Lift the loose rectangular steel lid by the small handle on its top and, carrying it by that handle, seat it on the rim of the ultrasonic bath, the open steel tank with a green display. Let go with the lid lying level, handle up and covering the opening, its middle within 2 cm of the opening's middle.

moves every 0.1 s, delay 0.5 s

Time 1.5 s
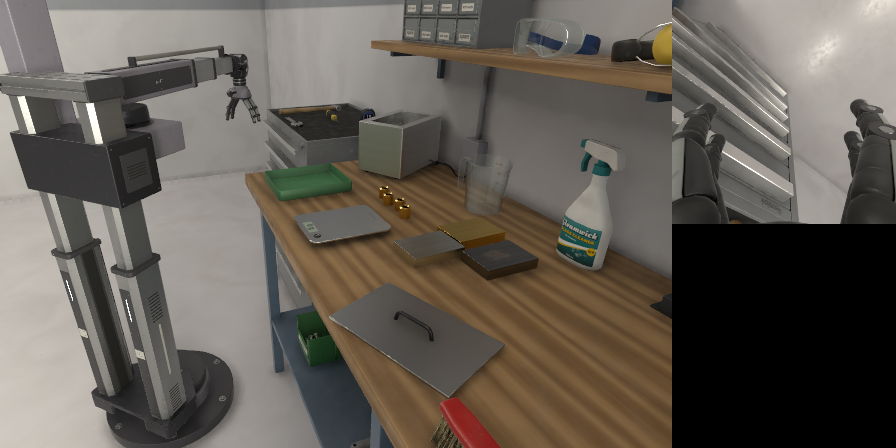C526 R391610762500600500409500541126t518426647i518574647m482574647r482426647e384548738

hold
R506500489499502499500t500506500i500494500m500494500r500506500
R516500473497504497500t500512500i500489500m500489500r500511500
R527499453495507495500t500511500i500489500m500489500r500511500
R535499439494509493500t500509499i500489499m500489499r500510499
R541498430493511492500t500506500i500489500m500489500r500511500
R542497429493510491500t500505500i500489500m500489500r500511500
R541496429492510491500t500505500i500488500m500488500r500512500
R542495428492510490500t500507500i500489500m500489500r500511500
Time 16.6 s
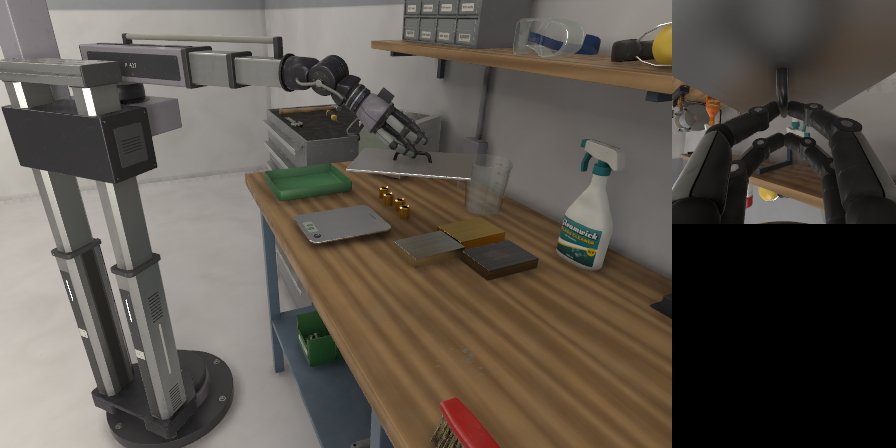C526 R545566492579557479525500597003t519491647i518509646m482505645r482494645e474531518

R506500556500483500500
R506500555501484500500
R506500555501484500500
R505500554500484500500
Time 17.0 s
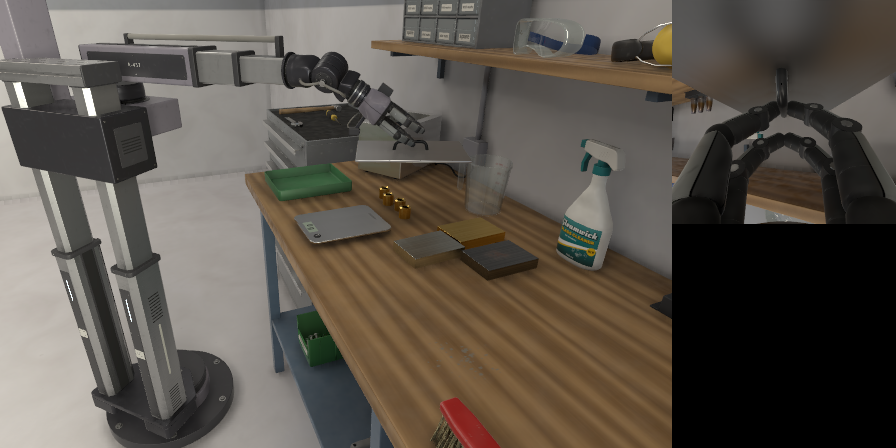C526 R548566516582557498502500600003t519491647i518509646m482505645r482494645e474531528

R506500556500484500500
R506499555500484500500
R506499556501484500500
R506500555501485500500
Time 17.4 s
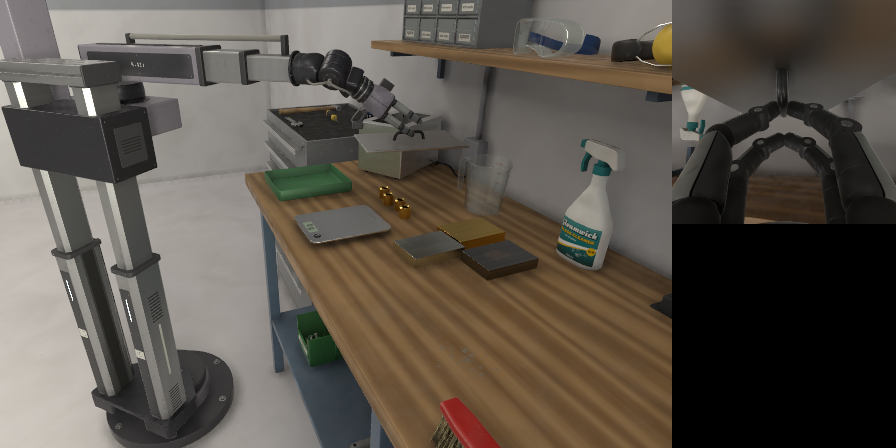C526 R550566539580557517479500598003t519491647i518509646m482505645r482494645e478531538

R506500556500486500500
R506500555500487500500
R506500556500488500500
R506499556500488500500
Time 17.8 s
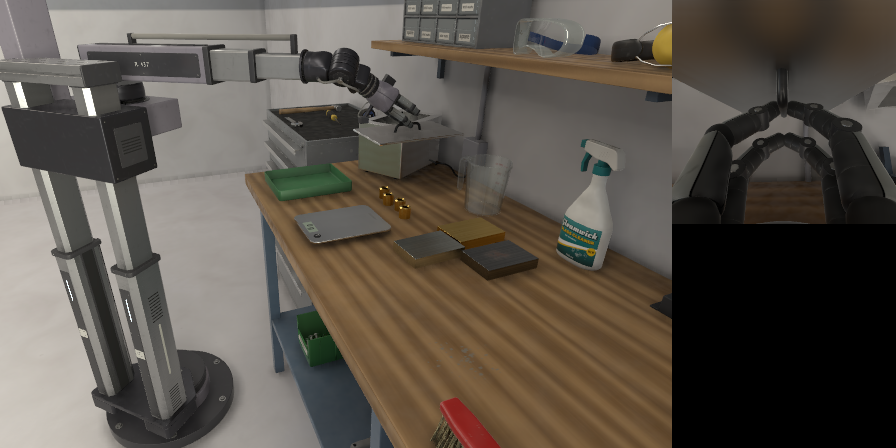C526 R552566563574557535458500591003t519491647i518509646m482505645r482494645e483531549

R505500555500489500500
R506499556501490500500
R506499556501491500500
R506500557500492500500
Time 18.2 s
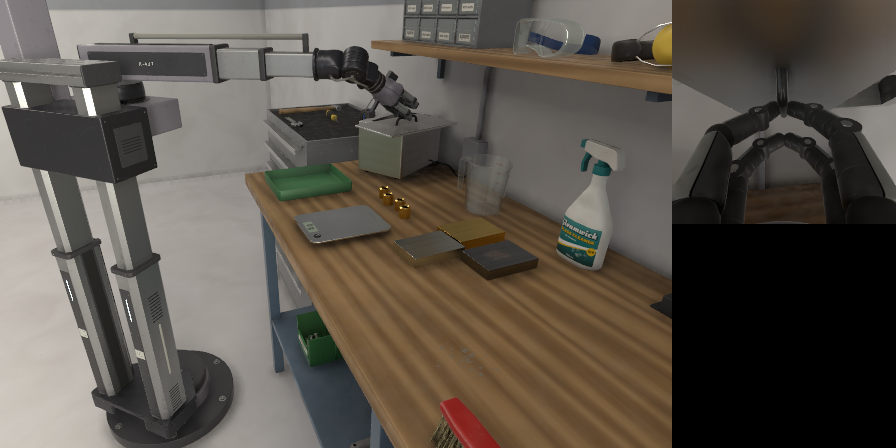C526 R555566587566557549441500581003t519491647i518509646m482505645r482494645e490531563

R506500555500493500500
R505499548500495500500
R504499539500496500500
R502500527
